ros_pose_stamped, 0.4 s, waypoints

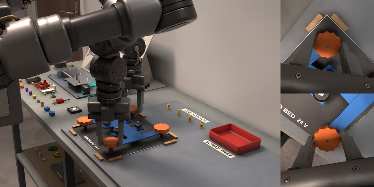R 367 -101 914, 0 0 -100, 89 -46 0, 46. L 513 90 915, 0 -1 -100, 63 -78 0, 46. Camera 15 -1104 1456, 38 85 -36, 91 -41 -1
right_pose: {position: {x: 0.3673, y: -0.1011, z: 0.9141}, orientation: {x: 0.855, y: 0.519, z: 0.000, w: 0.001}}
right_gripper: {position: 0.0457}
left_pose: {position: {x: 0.5128, y: 0.0900, z: 0.9148}, orientation: {x: 0.943, y: 0.331, z: -0.001, w: 0.003}}
left_gripper: {position: 0.0457}

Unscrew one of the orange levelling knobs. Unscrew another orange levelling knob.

right_pose: {position: {x: 0.3675, y: -0.1011, z: 0.9149}, orientation: {x: 0.551, y: 0.835, z: 0.000, w: 0.001}}
right_gripper: {position: 0.0377}
left_pose: {position: {x: 0.5130, y: 0.0900, z: 0.9146}, orientation: {x: 0.711, y: 0.703, z: 0.001, w: 0.002}}
left_gripper: {position: 0.0376}
